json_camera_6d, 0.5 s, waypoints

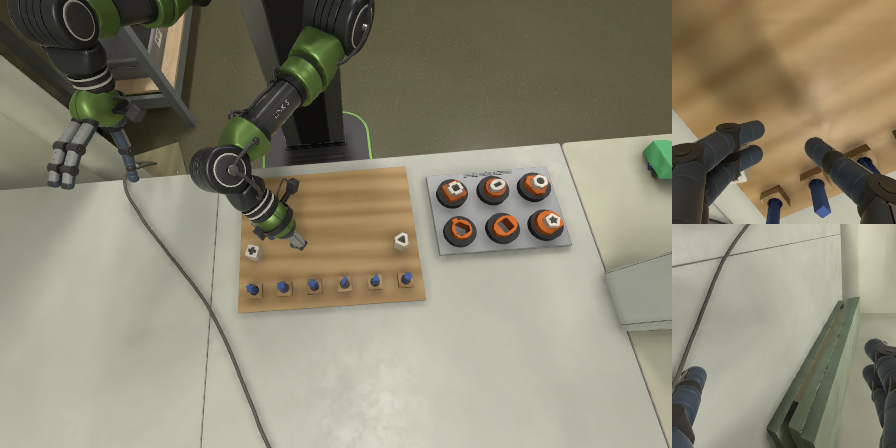R -408 -83 578, -12 97 20, -15 19 -97, 126, tips 0 -75 146, 12 74 147, -12 74 147. L -111 28 703, 3 33 94, 84 51 -20, 34, tips 0 26 146, 12 -24 147, -12 -25 147. Base. Camera 742, -6 -35 -93
{"right": {"position": [-0.408, -0.083, 0.578], "rotation": [0.981, 0.150, -0.120, -0.147, 0.185, -0.972], "gripper": 0.126, "thumb": [0.000, -0.075, 0.146], "index": [0.012, 0.074, 0.147], "middle": [-0.012, 0.074, 0.147]}, "left": {"position": [-0.111, 0.028, 0.703], "rotation": [0.546, -0.795, 0.264, 0.837, 0.507, -0.205], "gripper": 0.034, "thumb": [0.000, 0.026, 0.146], "index": [0.012, -0.024, 0.147], "middle": [-0.012, -0.025, 0.147]}, "base": [0.000, 0.000, 0.000]}

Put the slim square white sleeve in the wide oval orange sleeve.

{"right": {"position": [-0.409, -0.083, 0.578], "rotation": [0.981, 0.149, -0.120, -0.147, 0.185, -0.972], "gripper": 0.126, "thumb": [0.000, -0.075, 0.146], "index": [0.012, 0.074, 0.147], "middle": [-0.012, 0.074, 0.147]}, "left": {"position": [-0.184, 0.048, 0.705], "rotation": [0.537, -0.801, 0.265, 0.843, 0.498, -0.204], "gripper": 0.034, "thumb": [0.000, 0.026, 0.146], "index": [0.012, -0.025, 0.147], "middle": [-0.012, -0.025, 0.147]}, "base": [0.000, 0.000, 0.000]}
